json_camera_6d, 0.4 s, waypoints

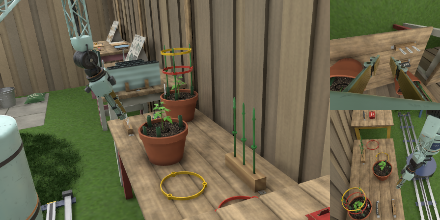R -225 12 1507, 38 71 59, -13 -59 80, 40. Base. Camera 699, -8 -93 -35
{"arm": {"position": [-0.225, 0.012, 1.507], "rotation": [-0.914, 0.385, 0.132, -0.133, -0.591, 0.796], "gripper": 0.040}, "base": [0.000, 0.000, 0.000]}

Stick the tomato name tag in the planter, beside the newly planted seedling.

{"arm": {"position": [-0.236, -0.009, 1.601], "rotation": [-0.970, 0.222, -0.103, -0.203, -0.497, 0.843], "gripper": 0.035}, "base": [0.000, 0.000, 0.000]}
